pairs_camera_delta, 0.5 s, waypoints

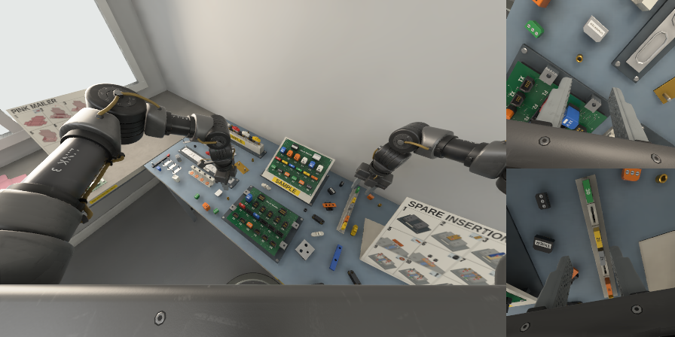R 460 87 722, 0 62 78, 82 45 -36, 45. L -111 63 741, 0 61 79, 22 -77 60, 45. Base. Head 0 52. Camera 740, 0 -62 -79

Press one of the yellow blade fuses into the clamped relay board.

R: position x=+1 y=+1 z=-1 rotation rx=+0.0 ry=+0.2 rz=+0.0 | L: position x=-151 y=-44 z=+35 rotation rx=-0.2 ry=-24.6 rz=-31.7 | base forward=+0 left=+0 turn_left=+0.0
